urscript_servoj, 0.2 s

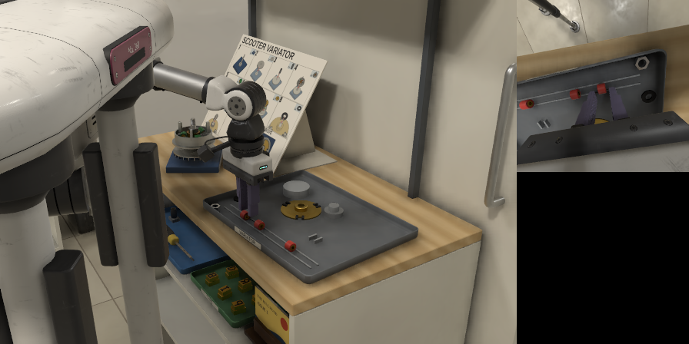R joints -18 108 88 130 75 80 -60, 483 -275 30, 0 -1 -100, 77 63 0, 24. Torso joints 562. Base. Camera -541 -380 558, 91 8 -40, 8 -100 -1
servoj([-0.3169, 1.8841, 1.5317, 2.2642, 1.3083, 1.3930, -1.0455])
rq_move(200)
set_torso([0.562])
set_base([0.000, 0.000, 0.0000])

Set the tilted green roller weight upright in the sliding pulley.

servoj([-0.3327, 1.8967, 1.4873, 2.2538, 1.2633, 1.4105, -1.0355])
